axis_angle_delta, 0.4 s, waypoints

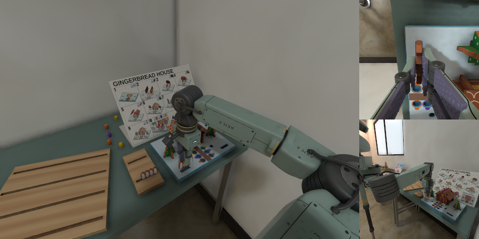R 633 -135 73, -1 0 -100, 93 36 -1, 7. Base. Camera 242 -20 539, 80 -19 -57, -23 -97 0

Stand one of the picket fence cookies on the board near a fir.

position: 0.0 0.1 -0.5; rotation: 0.32 -0.71 0.63 0.5; gripper: 0.0
base: 0.0 0.0 0.0
